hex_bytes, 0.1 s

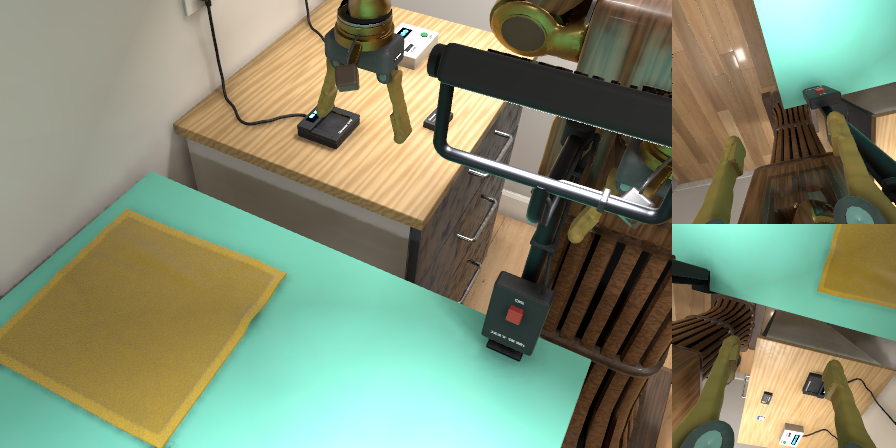R 32 509 685, 1 100 1, -87 1 50, 100. L 302 489 437, 0 100 0, -87 0 50, 100. Camera 774, -1 72 70, 100 1 0

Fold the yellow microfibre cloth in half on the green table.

8048058007F87FD7FF0CD8007F98027FD7FC800000
